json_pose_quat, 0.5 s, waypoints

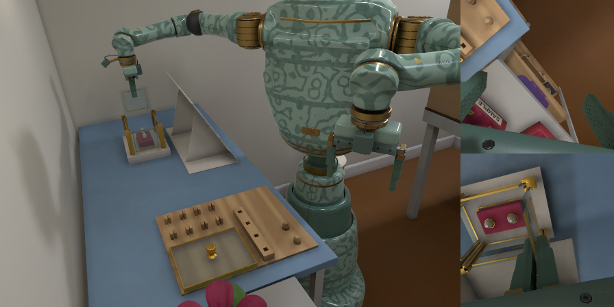R 148 -729 212, 1 0 -100, -66 -75 -1, 2. L 499 209 275, 0 0 -100, 0 100 0, 110. Base. Camera 1140 288 685, -75 -44 -49, -48 88 -6
{"right": {"position": [0.148, -0.729, 0.212], "rotation": [0.002, -0.936, 0.351, -0.004], "gripper": 0.002}, "left": {"position": [0.499, 0.209, 0.275], "rotation": [0.002, 0.000, -1.000, 0.000], "gripper": 0.110}, "base": [0.000, 0.000, 0.000]}

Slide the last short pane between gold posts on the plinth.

{"right": {"position": [0.148, -0.729, 0.200], "rotation": [0.003, -0.936, 0.351, -0.006], "gripper": 0.000}, "left": {"rotation": [0.000, 0.001, -1.000, 0.000]}, "base": [0.000, 0.000, 0.001]}
